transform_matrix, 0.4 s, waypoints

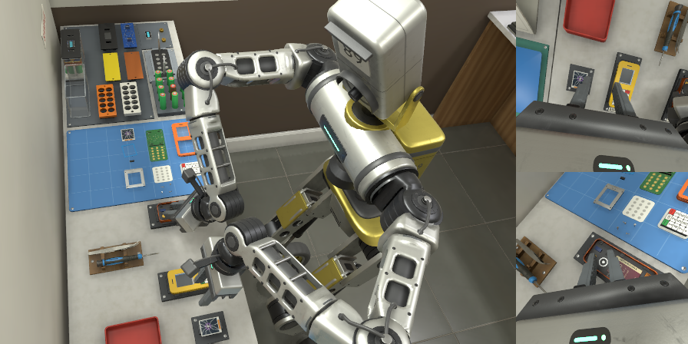R 441 -85 24, 45 -54 -71, -77 -64 0, 20. L 438 164 94, 34 -3 -94, -8 -100 0, 40. Base. Camera 572 534 1006, -30 -54 -78, -93 34 12
right matrix: 0.456 -0.767 0.451 0.441 -0.545 -0.641 -0.540 -0.085 0.703 0.000 -0.711 0.024; gripper: 0.020
left matrix: 0.937 -0.079 0.341 0.438 -0.074 -0.997 -0.028 0.164 0.343 0.001 -0.939 0.094; gripper: 0.040
base: 0.000 0.000 0.000

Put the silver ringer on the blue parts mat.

right matrix: 0.461 -0.766 0.448 0.441 -0.547 -0.643 -0.536 -0.086 0.699 0.001 -0.715 0.022; gripper: 0.013
left matrix: 0.937 -0.078 0.342 0.437 -0.074 -0.997 -0.024 0.164 0.343 -0.002 -0.940 0.094
